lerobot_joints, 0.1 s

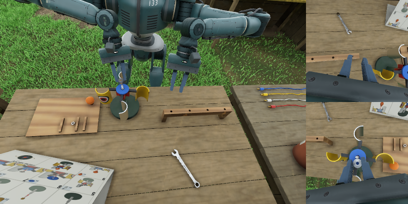R joints 116 30 -103 119 -96 66 66, 439 -32 1009, 42 21 -88, 44 -90 0, 22. L joints 112 55 -96 121 -100 79 62, 477 197 1036, 50 -4 -87, -9 -100 0, 26. Torso joints 347. Base. Camera 833 96 1462, -55 3 -84, -9 99 10
{"right_j1.pos": 115.5, "right_j2.pos": 30.4, "right_j3.pos": -103.1, "right_j4.pos": 118.8, "right_j5.pos": -96.4, "right_j6.pos": 66.3, "right_j7.pos": 65.7, "right_grip.pos": 20, "left_j1.pos": 111.8, "left_j2.pos": 54.8, "left_j3.pos": -96.5, "left_j4.pos": 120.6, "left_j5.pos": -99.9, "left_j6.pos": 78.9, "left_j7.pos": 62.2, "left_grip.pos": 23, "t1.pos": 346.6, "forward.pos": 0.0, "left.pos": 0.0, "turn_left.pos": 0.0}

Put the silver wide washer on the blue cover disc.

{"right_j1.pos": 115.3, "right_j2.pos": 30.2, "right_j3.pos": -103.2, "right_j4.pos": 118.1, "right_j5.pos": -96.5, "right_j6.pos": 66.1, "right_j7.pos": 65.4, "right_grip.pos": 0, "left_j1.pos": 111.7, "left_j2.pos": 54.8, "left_j3.pos": -96.5, "left_j4.pos": 120.6, "left_j5.pos": -99.9, "left_j6.pos": 78.9, "left_j7.pos": 62.2, "left_grip.pos": 23, "t1.pos": 346.6, "forward.pos": 0.0, "left.pos": 0.0, "turn_left.pos": 0.0}
